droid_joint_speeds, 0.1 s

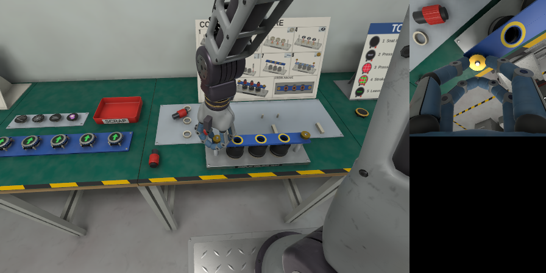R joints -21 14 135 0 30 146, 635 133 105, 0 0 -100, -57 -82 0, 22, tips 18 -19 146, 18 19 147, -18 5 142, -18 -6 142. Torso joints 384. Base. Head -4 51. Camera 298 185 546, 63 -4 -78, -7 -100 0

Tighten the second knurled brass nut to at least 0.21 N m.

[0.00, -0.01, -0.01, 0.00, 0.02, 0.00, 0.82, 0.000, 0.000, 0.000, 0.000, 0.000, 0.000, 0.000, 0.000, 0.000, 0.000, 0.000, 0.000, 0.000, 0.000, 0.000, 0.00, 0.00, 0.00]
